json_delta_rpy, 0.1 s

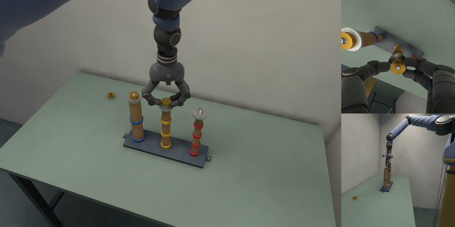R 150 -797 255, 0 0 -100, -58 -81 0, 28, tips 0 -29 159, 15 22 160, -15 21 160. Base. Camera -330 -358 859, 51 -49 -71, -68 -74 2

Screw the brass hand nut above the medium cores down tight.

{"arm": {"position": {"x": 0.5, "y": 0.5, "z": -0.3}, "rotation": {"roll": 0.1, "pitch": 0.0, "yaw": -10.1}, "grip": 0.17, "thumb": {"thumb_x": 0.0, "thumb_y": 1.9, "thumb_z": -0.8}, "index": {"index_x": 0.0, "index_y": -3.9, "index_z": 0.0}, "middle": {"middle_x": 0.0, "middle_y": 3.8, "middle_z": -0.9}}}
